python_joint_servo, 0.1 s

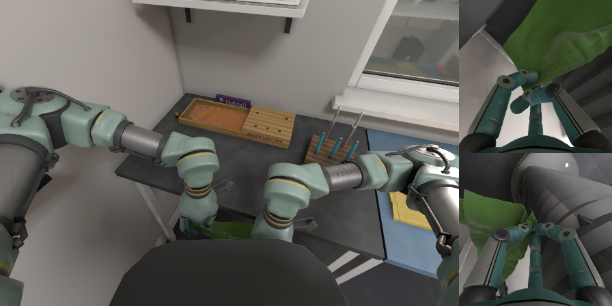R joints 70 33 -92 136 -130 102 91, 253 -89 18, -26 10 -96, -90 33 28, 2, tips 0 -13 148, 7 3 145, -6 3 144. L joints 90 22 -109 122 -115 90 -42, 327 75 28, -19 7 -98, -40 -91 2, 13, tips 0 -28 101, 6 -1 145, -9 -5 147. Torso joints 291. Base. Head -1 47. Camera 107 -2 565, 67 -1 -74, -1 -100 0
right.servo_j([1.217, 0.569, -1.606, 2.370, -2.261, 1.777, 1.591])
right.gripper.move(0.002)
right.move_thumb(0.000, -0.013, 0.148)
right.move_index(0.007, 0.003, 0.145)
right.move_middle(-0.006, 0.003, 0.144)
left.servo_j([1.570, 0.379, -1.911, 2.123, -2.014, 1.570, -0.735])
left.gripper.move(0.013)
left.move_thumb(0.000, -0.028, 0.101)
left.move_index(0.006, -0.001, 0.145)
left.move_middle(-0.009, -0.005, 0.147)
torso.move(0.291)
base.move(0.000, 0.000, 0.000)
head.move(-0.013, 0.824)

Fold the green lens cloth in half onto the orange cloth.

right.servo_j([1.214, 0.566, -1.604, 2.370, -2.247, 1.778, 1.590])
right.gripper.move(0.000)
right.move_thumb(0.000, 0.004, 0.139)
right.move_index(0.001, 0.000, 0.141)
right.move_middle(-0.001, 0.000, 0.141)
left.servo_j([1.576, 0.379, -1.907, 2.122, -2.009, 1.574, -0.738])
left.gripper.move(0.000)
left.move_thumb(0.000, -0.029, 0.103)
left.move_index(0.004, -0.003, 0.145)
left.move_middle(-0.004, -0.003, 0.145)
